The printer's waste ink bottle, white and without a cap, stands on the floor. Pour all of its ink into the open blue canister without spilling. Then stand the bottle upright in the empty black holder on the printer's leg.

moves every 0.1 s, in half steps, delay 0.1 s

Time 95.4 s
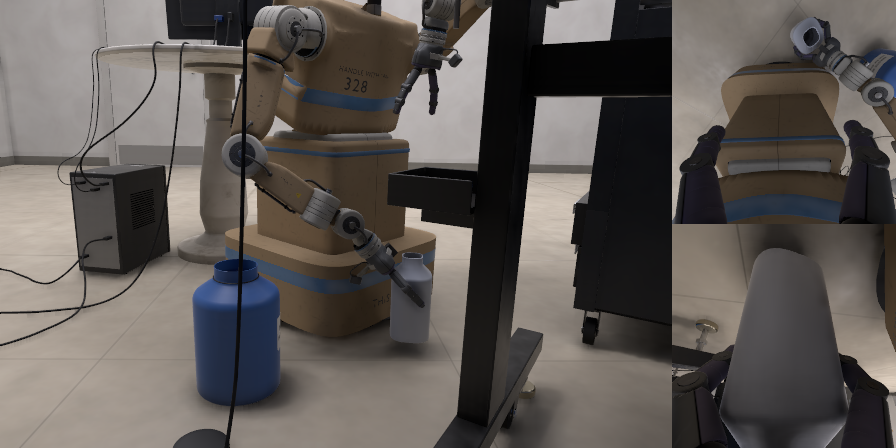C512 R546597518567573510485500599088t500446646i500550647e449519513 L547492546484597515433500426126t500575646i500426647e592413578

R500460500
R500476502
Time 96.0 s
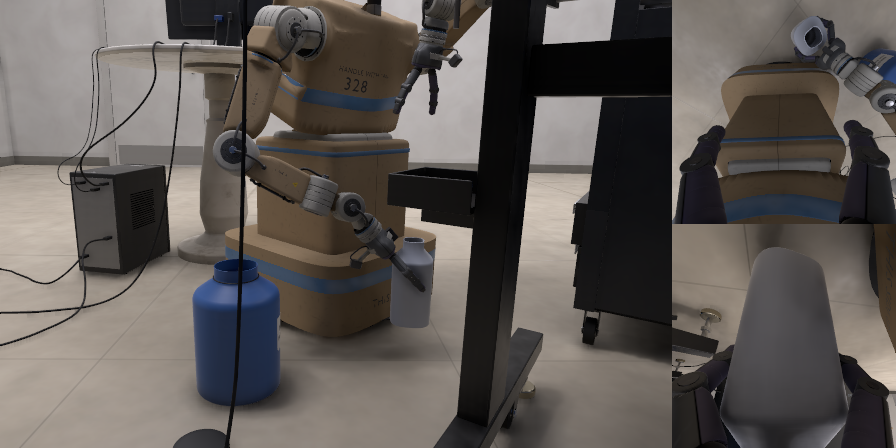C512 R546589518567573510485500599088t500446646i500550647e446518512 L547492546484597515433500426126t500575646i500426647e592413578

hold
R502498498
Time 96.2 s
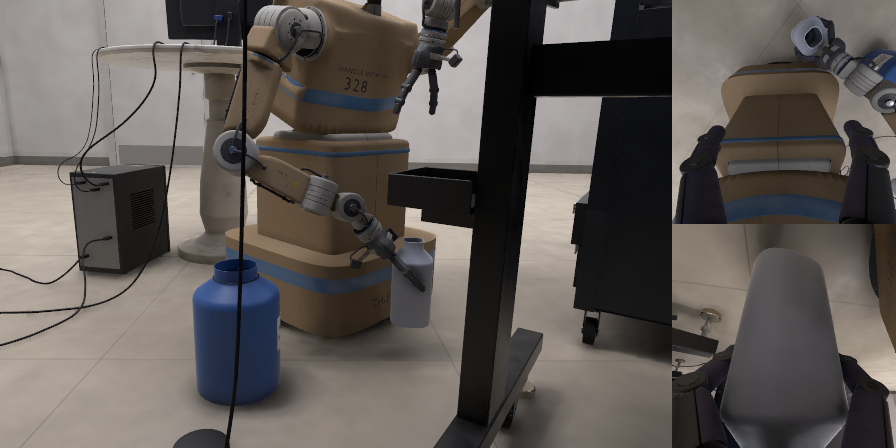C512 R546589518567573510485500599088t500446646i500550647e446518512 L547492546484598515433500426126t500575646i500426647e592413578

hold
hold
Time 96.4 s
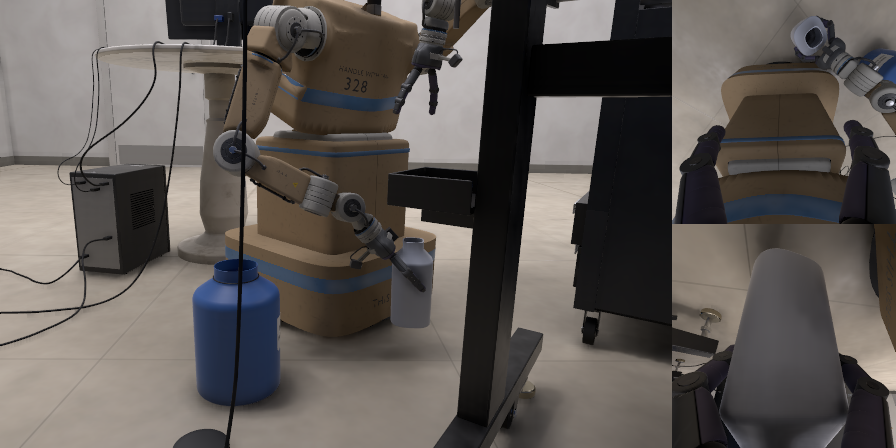C512 R547589518567573510485500599088t500446646i500550647e446518512 L547492546484598515433500426126t500575646i500426647e592413578

hold
R496496494500504500500
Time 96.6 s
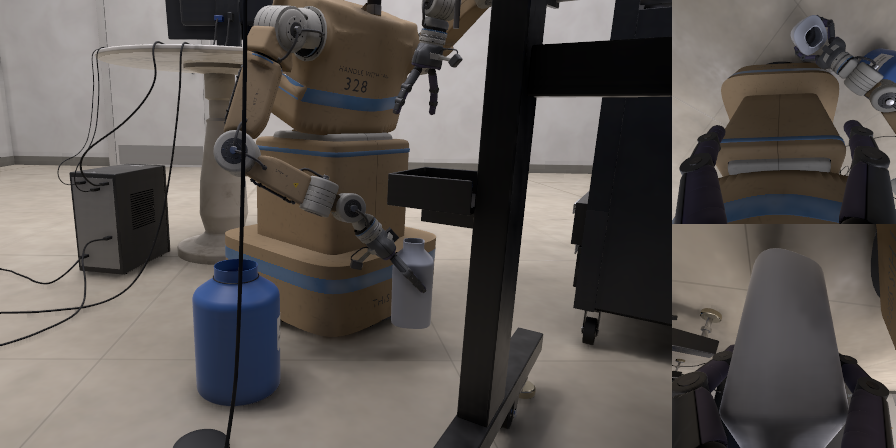C512 R547589517567573510485500599088t500446646i500550647e446518512 L547492546484598515433500426126t500575646i500426647e592413578

R493496484500508500500
R487494467500518502500
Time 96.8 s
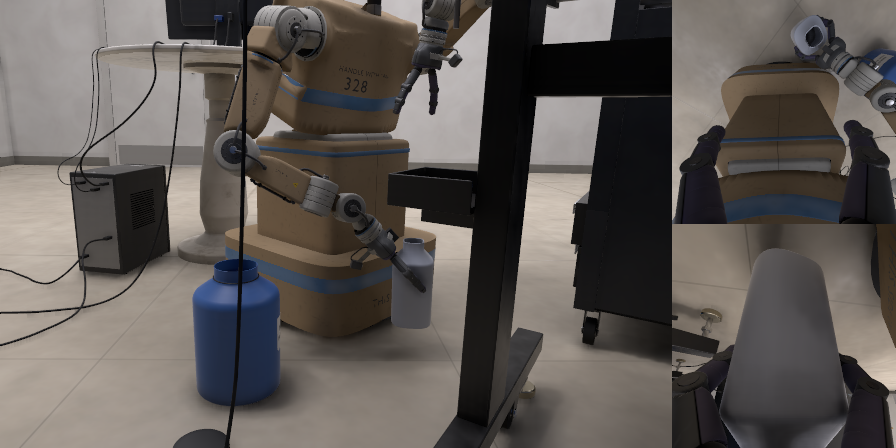C512 R547589517567573510486500599088t500446646i500550647e446518512 L547492546484598515433500426126t500575646i500426647e592413578

R480492451500526502500
R470490443500532502500
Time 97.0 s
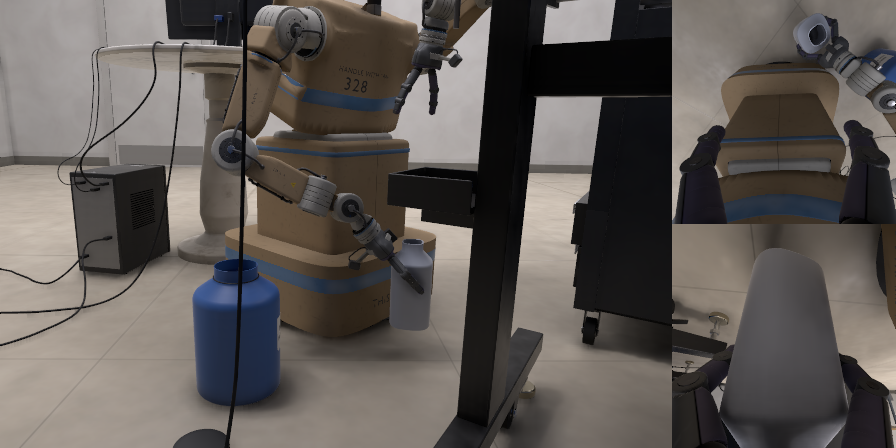C512 R545589513568573506491500600088t500446646i500550647e445517512 L547492546484597515433500426126t500575646i500426647e592413578

R464488439498536502500
R454486444498538502500e465490527
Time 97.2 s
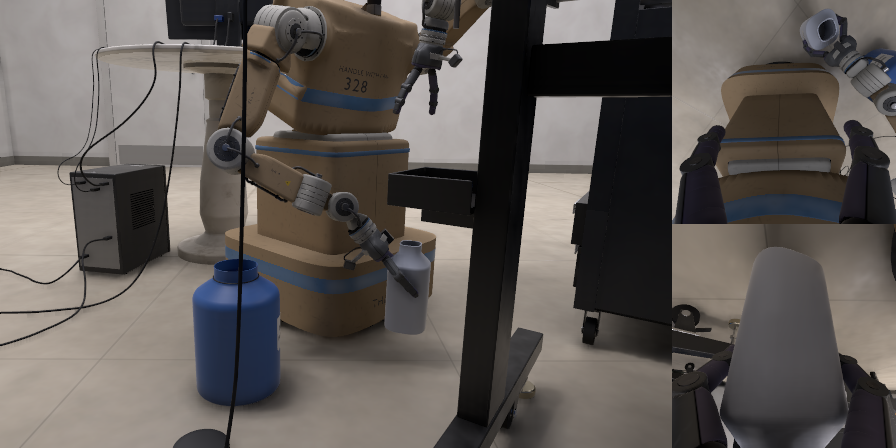C512 R542589507567574498503499600088t500446646i500550647e442516513 L547492546484597515433500426126t500575646i500426647e592413578

R448482446500540500500
R444474444500540500500
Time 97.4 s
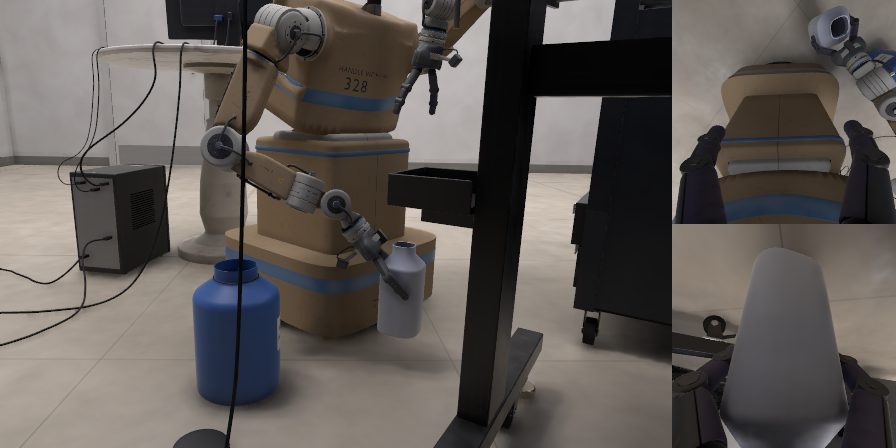C512 R538588501566575489517500599088t500446646i500550647e438515515 L547492546484597515433500426126t500575646i500426647e592413578

R442470440498538500500
R439464434498536500500
